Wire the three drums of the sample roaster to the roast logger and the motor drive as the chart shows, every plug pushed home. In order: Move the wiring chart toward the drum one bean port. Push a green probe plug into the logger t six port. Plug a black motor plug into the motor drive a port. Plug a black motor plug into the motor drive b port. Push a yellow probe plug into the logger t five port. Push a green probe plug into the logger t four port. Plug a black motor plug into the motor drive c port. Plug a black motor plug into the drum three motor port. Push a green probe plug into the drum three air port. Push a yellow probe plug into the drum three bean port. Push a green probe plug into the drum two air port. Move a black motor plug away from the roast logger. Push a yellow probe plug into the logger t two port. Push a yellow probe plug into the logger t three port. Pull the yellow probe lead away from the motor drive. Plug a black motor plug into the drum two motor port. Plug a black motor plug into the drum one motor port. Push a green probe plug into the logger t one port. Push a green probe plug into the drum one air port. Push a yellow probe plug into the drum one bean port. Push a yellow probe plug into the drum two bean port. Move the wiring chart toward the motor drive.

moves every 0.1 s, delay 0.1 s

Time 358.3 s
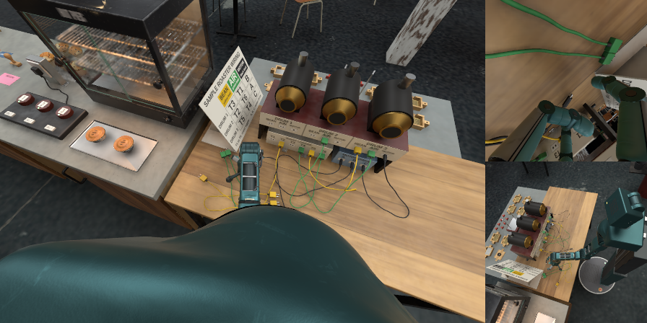C561 R506698357498581559498441581075t500529607i547527652m453527653e505640271 E519560

hold
hold
hold
hold
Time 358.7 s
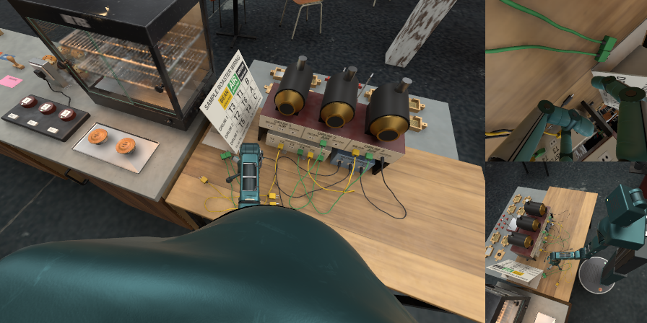C561 R506699357498581559498441581075t500529607i547527652m453527653e505639271 E519560

hold
Ri486492500m515492500
Ri487493501m514492501
Ri488493501m513492500
Ri488493500m513493500
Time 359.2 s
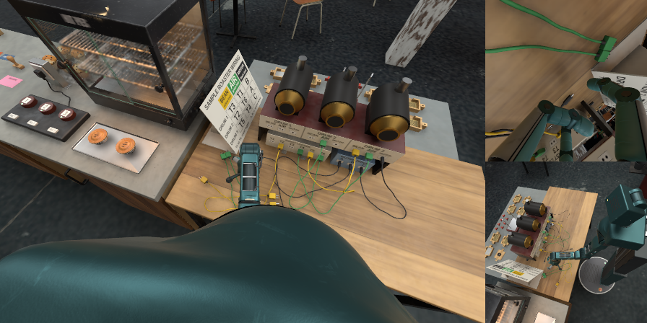C561 R506699357498581559498441581058t500529607i536521653m464521653e505639271 E519560

Ri489493499m511494499
hold
hold
Ri498499500
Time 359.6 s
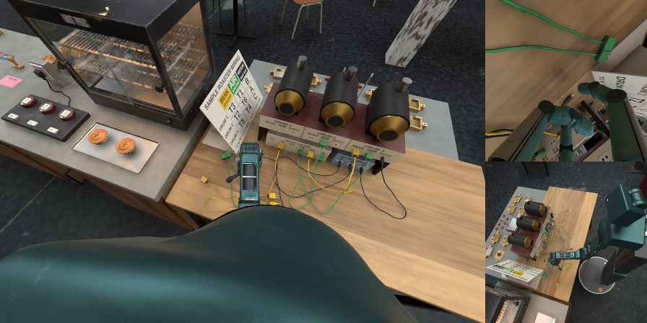C561 R506699357498581559498441581041t500529607i525514652m476514653e505639271 E519560

hold
hold
R501498497500504500500
R503496494500508500500
R505496491500514500500
